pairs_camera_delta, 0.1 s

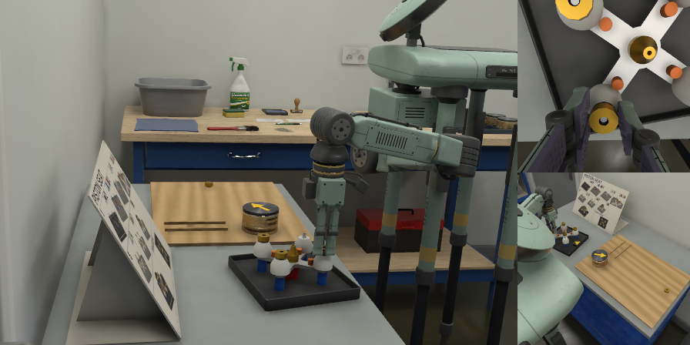R 130 146 1299, -6 97 25, -15 -26 95, 24. Base. Camera 1415, 5 -97 -25

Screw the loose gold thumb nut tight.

position x=+1 y=+0 z=+1 rotation rx=-0.7 ry=+7.1 rz=+1.4 grip=-12 | base forward=+0 left=+0 turn_left=+0.0
